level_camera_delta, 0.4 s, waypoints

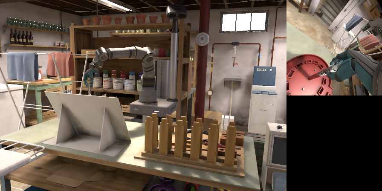R -336 194 1520, 0 100 -1, -79 1 61, 20, tips 12 23 104, 20 56 105, 5 55 105. Base. Camera 461, 0 17 99, 100 -1 0

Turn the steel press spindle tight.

R502503502501376500502t500500500i500500500m500501500 B500500500
